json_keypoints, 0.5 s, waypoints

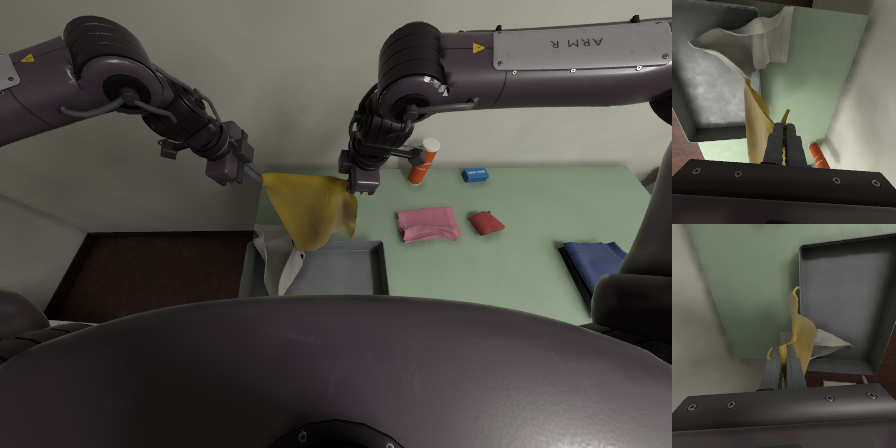R 442 -34 432, 20 17 -97, -98 -1 -20, 5. L 462 187 438, 20 -24 -95, 98 1 21, 3. Base. Head 0 62. Camera 121 2 850, 47 0 -88, 0 -100 0
{"right": {"points": [418.0, -53.9, 548.4, 453.9, -33.7, 435.0, 429.2, -34.0, 430.0]}, "left": {"points": [437.7, 216.7, 552.1, 473.5, 187.5, 440.8, 450.9, 187.3, 436.0]}, "base": [0.0, 0.0, 0.000], "head": [0.001, 1.082]}

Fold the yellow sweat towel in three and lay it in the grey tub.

{"right": {"points": [417.5, -48.2, 551.1, 452.0, -27.4, 437.6, 431.7, -27.6, 433.3]}, "left": {"points": [438.2, 222.3, 555.9, 473.3, 193.0, 444.5, 453.8, 192.8, 440.2]}, "base": [0.0, 0.1, 0.000]}
